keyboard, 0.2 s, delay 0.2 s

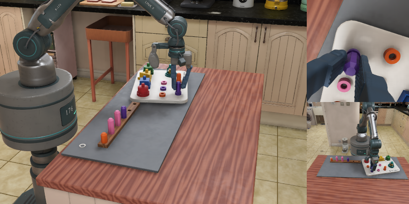R 92 606 1385, 0 100 0, -100 0 7, 19. Base. Camera 669, 0 44 90, 100 0 0

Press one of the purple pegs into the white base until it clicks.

> r2 z10
